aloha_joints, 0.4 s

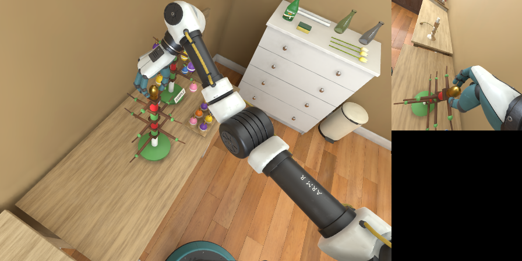R joints 72 27 44 47 -107 -66, 603 -397 405, 0 0 -100, 51 86 0, 36, tips 15 22 124, 24 72 125, 6 73 125, -10 40 66, -22 39 59. Torso joints 448. Base. Camera 341 -32 904, 13 -52 -84, -86 -48 16
[1.265, 0.470, 0.773, 0.826, -1.868, -1.149, 0.37, 0.015, 0.022, 0.124, 0.024, 0.072, 0.125, 0.006, 0.073, 0.125, -0.010, 0.040, 0.066, -0.022, 0.039, 0.059, 0.448, 0.000, 0.000, 0.000]

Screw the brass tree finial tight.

[1.268, 0.470, 0.767, 0.824, -1.867, -1.151, 0.28, 0.015, 0.026, 0.124, 0.024, 0.067, 0.125, 0.006, 0.068, 0.125, -0.010, 0.040, 0.066, -0.021, 0.039, 0.059, 0.448, 0.000, 0.000, 0.000]
